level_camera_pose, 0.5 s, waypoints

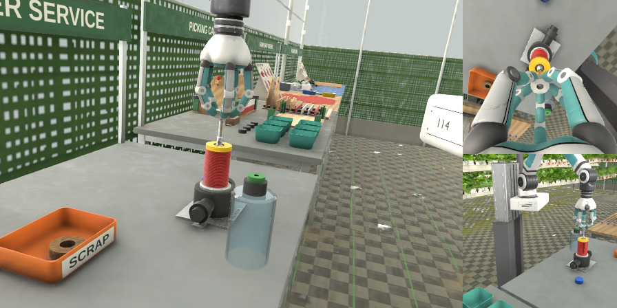R -8 120 775, 1 100 0, 74 0 -67, 27, tips 0 -21 146, 19 -6 147, 13 18 147, -12 18 146, -20 -6 146. Base. Camera 353, 2 27 96, 100 -9 0
R498530444501600500574500433027t500500500i500500500m500500500r500500500l500500500 B500500500

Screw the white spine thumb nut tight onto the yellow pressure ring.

R498539444501600500574500433012t500520488i471510479m484473480r516477482l524512483
